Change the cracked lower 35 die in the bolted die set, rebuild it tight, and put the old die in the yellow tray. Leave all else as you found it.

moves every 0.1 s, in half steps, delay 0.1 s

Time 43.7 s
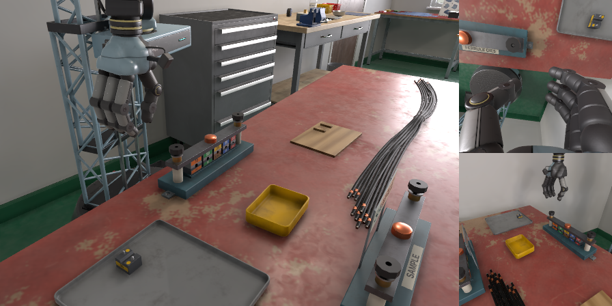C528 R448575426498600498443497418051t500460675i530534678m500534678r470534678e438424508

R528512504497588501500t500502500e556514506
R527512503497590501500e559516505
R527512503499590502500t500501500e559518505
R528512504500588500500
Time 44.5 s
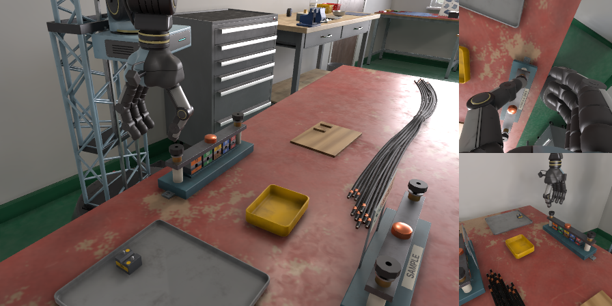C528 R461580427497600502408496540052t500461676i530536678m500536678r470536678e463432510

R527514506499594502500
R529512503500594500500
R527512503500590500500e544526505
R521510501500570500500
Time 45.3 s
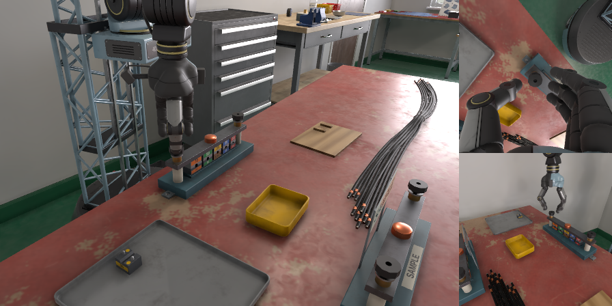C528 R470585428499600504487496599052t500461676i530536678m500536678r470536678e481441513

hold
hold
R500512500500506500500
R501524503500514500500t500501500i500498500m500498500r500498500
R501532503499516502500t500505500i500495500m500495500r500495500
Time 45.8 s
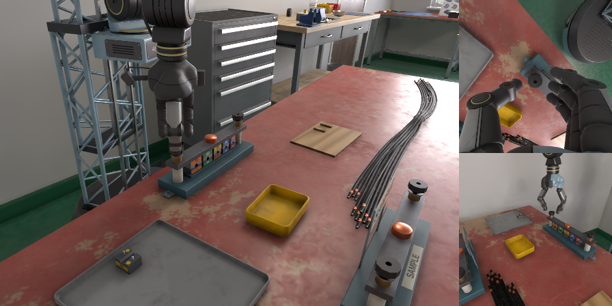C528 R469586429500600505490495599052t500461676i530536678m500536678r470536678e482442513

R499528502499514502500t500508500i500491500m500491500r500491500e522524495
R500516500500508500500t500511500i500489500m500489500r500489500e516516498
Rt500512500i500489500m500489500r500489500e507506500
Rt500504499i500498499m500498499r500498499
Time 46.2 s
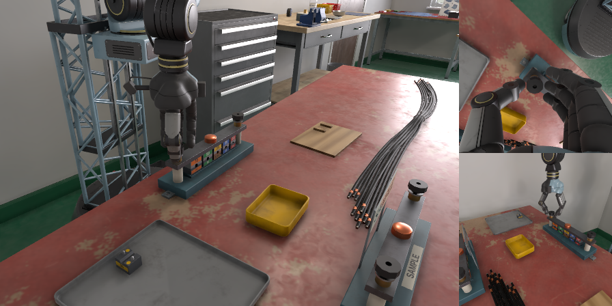C528 R470591429500600504498495600034t500469676i530527678m500527678r470527678e485446512

Rt500513496i500494498m500494498r500494498
R499500502500494500500t500523491i500490496m500488496r500490496
R499500502500458500500t500530487i500486495m500484495r500486495
R501498503500418500500i500488496m500483494r500488496
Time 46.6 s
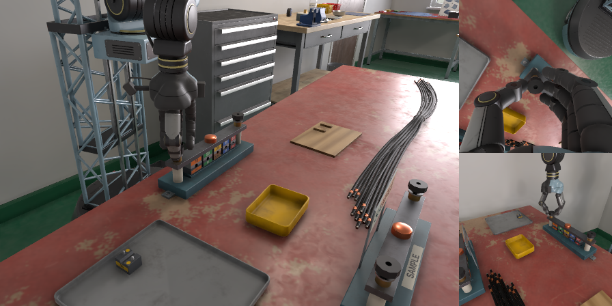C528 R470591428499600504492496600027t500474675i530518675m500525678r470518675e485446512

R499498504503402499500i500492498m500480494r500492498
R498498506503398499500t500524490i500497500m500480494r500497500
R498498506500396500500t500521492i500500501m500481495r500500501
R497498505500398500500t500518493i500503502m500482495r500503502
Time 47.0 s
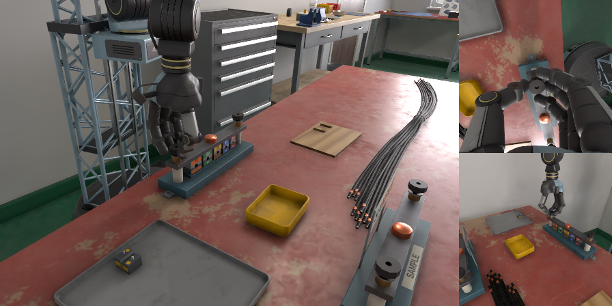C528 R470591428496600503428495569026t500477674i530509673m500526678r470509673e479442509

R495498504501398498500t500514495i500504502m500484496r500504502
R496498502501398498500t500513496i500505502m500486497r500505502
R496498502500398500500t500508497i500502500m500492498r500502500
R497498501500398500500t500503499i500499499m500498499r500499499
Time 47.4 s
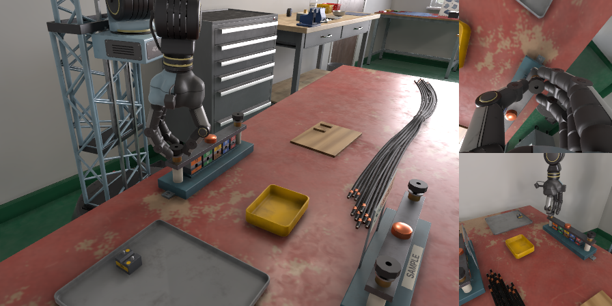C528 R470591429495600500400495500027t500476675i530513675m500526678r470513675e469438507

R497500501503398499500t500501500i500497499m500501500r500497499e440482482
R498500499503398499500
R498498499501398498500t500502499
R498498499501396498500m500499500
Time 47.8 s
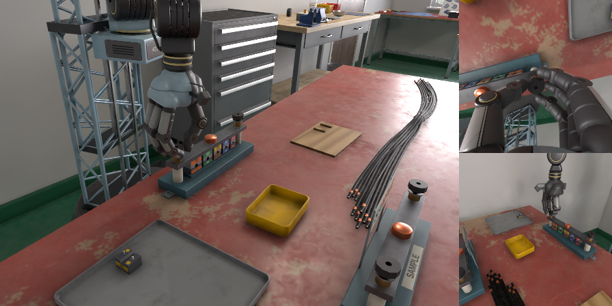C528 R470591429496600497428495431031t500474676i530511674m500527679r470511674e458434504

R498500499500396500500
R498500499500398500500t500504499
R498500499501398498500
R497500498501398498500t500505499
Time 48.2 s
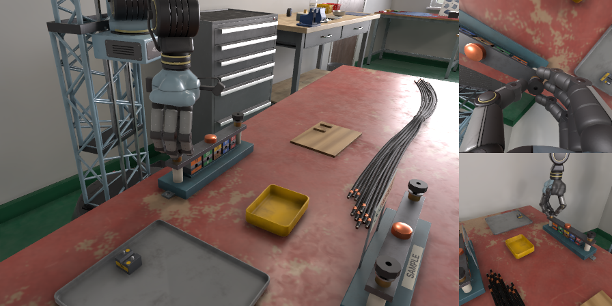C528 R470591429499600496496496400031t500473675i530510674m500527679r470510674e447432500

R498498496500398500500t500506498
R499498497500398500500e433504475
R501500496501398498500t500507498
R499498494501398498500
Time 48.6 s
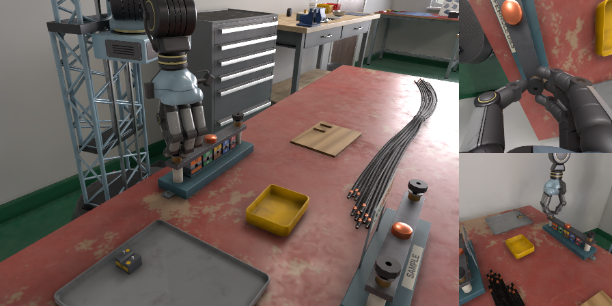C528 R470591429502600497566496425030t500473675i530510674m500527679r470510674e434432496

R503498495500398500500t500508498
R505498496500398500500t500508497
R503498495501398498500t500509497
R504500498501398498500t500510497
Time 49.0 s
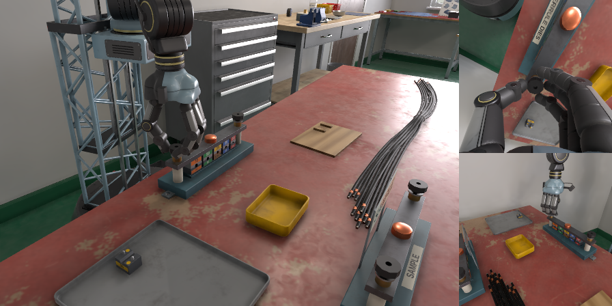C528 R469591429503600500600497492030t500473675i530510674m500527679r470510674e422435490

R506498499501396498500t500510497
R507498500501396498500t500510497
R507498500500398500500e447528475
R506498502498398499500
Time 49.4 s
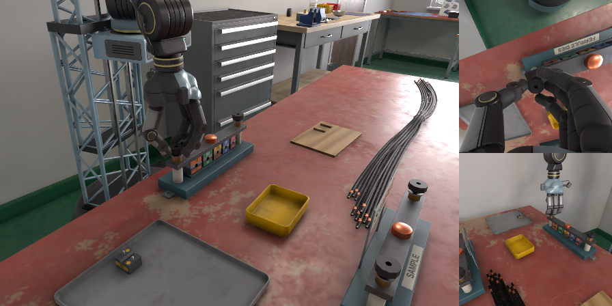C528 R469591428503600503577496563029t500474675i530510674m500527679r470510674e411440485

R505498503501398498500t500510496
R505498503500400500500t500510496
R505498503500402500500t500509496i500501500m500500499r500501500
R504498505500402500500t500505497i500505500m500504499r500505500
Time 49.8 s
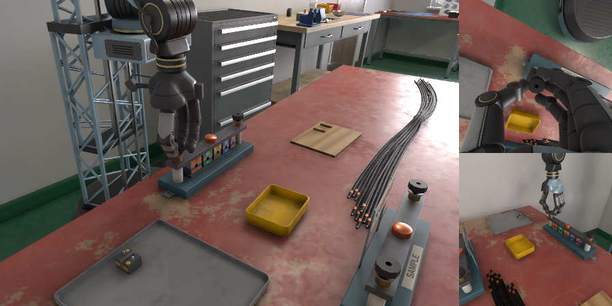C528 R469591428500600504513496599028t500476675i530510674m500527679r470510674e401446480

R502498504500402500500t500499498i500514502m500508499r500514502
R501498503500452500500t500496499i500517503m500508500r500517503e481516492
R501496503500532500500t500494499i500515503m500504500r500515503
R501498503500582500500t500493500i500510502m500499500r500510502
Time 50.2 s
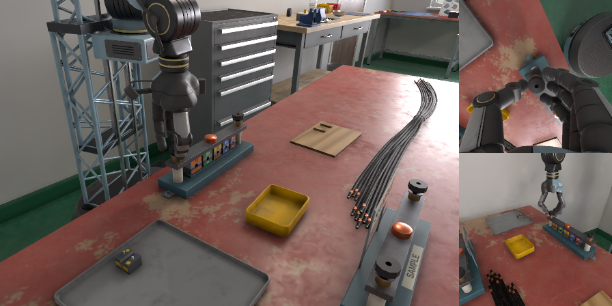C528 R469591429499600504469496595038t500473674i530524676m500534678r470524676e395451477

R502498501500594500500t500493501
R500500500500596500500t500495502i500503501m500497500r500503501e532474516
R500500500500598500500t500498502
R500500500500600500500
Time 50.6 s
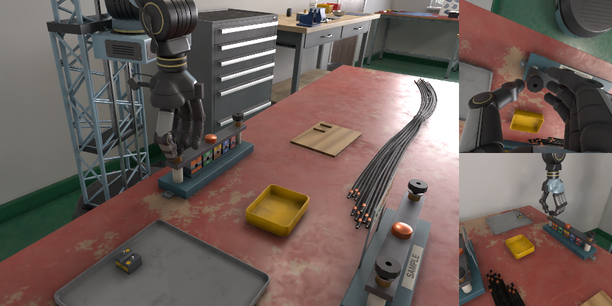C528 R470591429502600504539496592043t500466675i530531678m500532678r470531678e402445481

R500498500500600500500
R499498502500600500500
R499498502500600500500
R501500503500600500500e545478522
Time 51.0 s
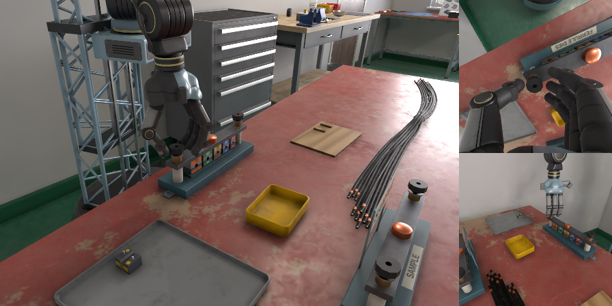C528 R470591429504600502592496539042t500466675i530531678m500531678r470531678e412439486

R500500500499598502500
R498500499499598502500
R502498501500600500500
R499500502500600500500
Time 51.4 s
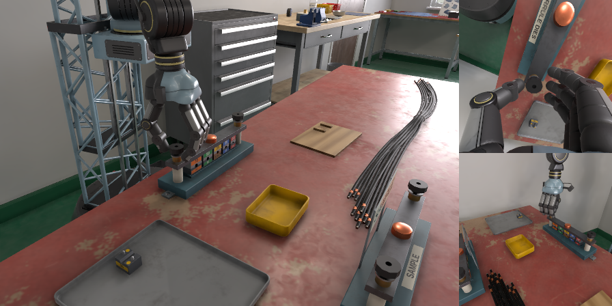C528 R470591429504600499594496465042t500466675i530531678m500531678r470531678e423435491

R500500500498600499500
R500500500499600502500
R500498500499600502500e556494520
R500498500499600502500
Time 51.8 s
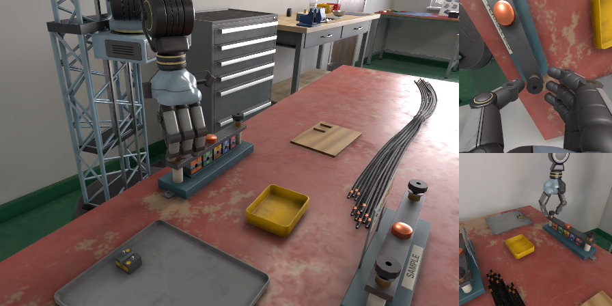C528 R470591429502600496543496410042t500466675i530531678m500531678r470531678e435432496

R499500502500600500500
R502500501498600499500
R500500500499600502500
R500500500499598502500
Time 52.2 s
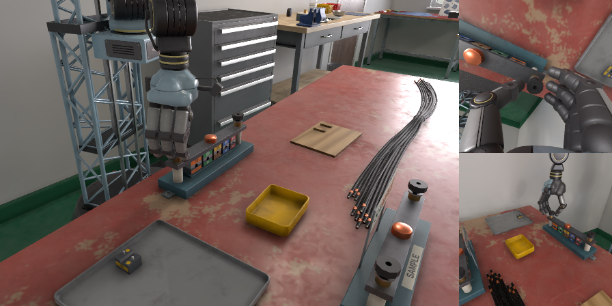C528 R469591429499600496468496405042t500466675i530531678m500531678r470531678e447432500

R500500500499598502500
R499500502499600502500
R499500502499600502500e548512515
R500500500498600499500
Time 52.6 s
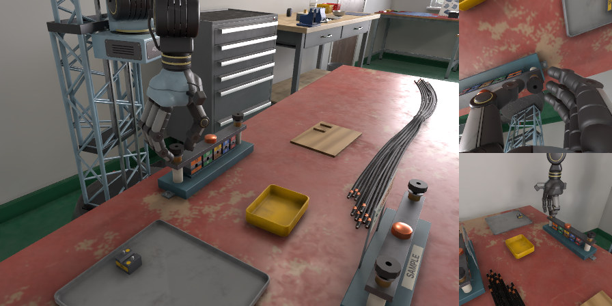C528 R469591429496600498412496453042t500466675i530531678m500531678r470531678e460434504

R498500499498600499500
R502500501499602502500
R502500501499604502500
R499500502500602500500t500503500i500496500m500497500r500496500
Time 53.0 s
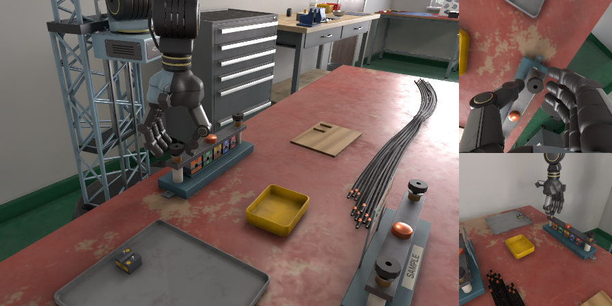C528 R470591429496600501404496528042t500466675i530531678m500531678r470531678e470437507

R497500501500600500500t500504500i500495500m500496500r500495500
R500500500499600502500t500504500i500495500m500496500r500495500e538522511
R502500501499600502500t500504500i500495500m500496500r500495500
R500500500500592500500t500504500i500496500m500496500r500496500
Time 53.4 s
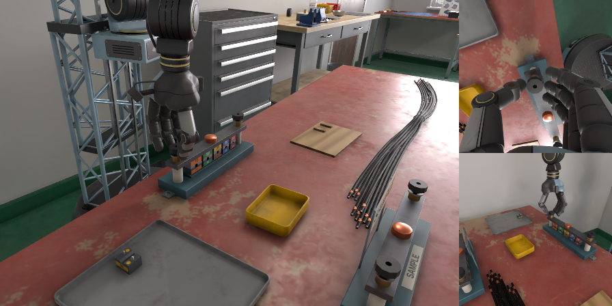C528 R470591429498600504451496587035t500470675i530527678m500528678r470527678e479442510

R498500499500558500500t500504500m500496500
R498500499t500502500i500499500m500499500r500499500
Rt500508498i500496499m500497499r500496499
Rt500515495i500493498m500493498r500493498
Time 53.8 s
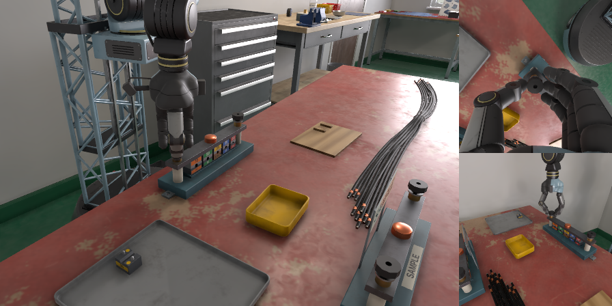C528 R470591429499600504485496599030t500472676i530524678m500525678r470524678e484445511

R499500502500492500500t500516494i500493497r500493497
R499500502500458500500t500515495i500493498m500491498r500493498
R498500503500418500500t500511497i500497500m500492498r500497500
R498500503502400501500t500509497
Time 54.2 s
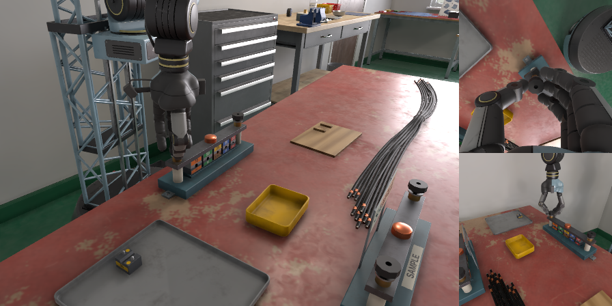C528 R470591428498600504464496593026t500475675i530516675m500525678r470516675e483444511

R498500503502396501500t500508498i500501501m500494499r500502501
R499500502500396500500t500505499i500503501m500496499r500503501
R499500502501396498500t500503499i500504501r500504501
R497500501503396499500t500502499i500504501m500497499
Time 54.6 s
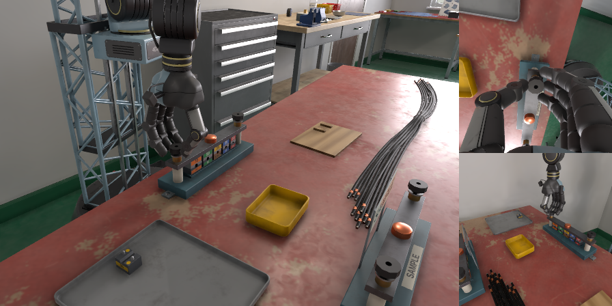C528 R470591429496600501409496542027t500475675i530517677m500525678r470517677e475440509

R497500501502396501500t500501500i500503501r500503501e446478484
R499500502500396500500
R500500500501396498500t500504499m500496499r500501500
R500500500501396498500t500505499i500499500r500499500
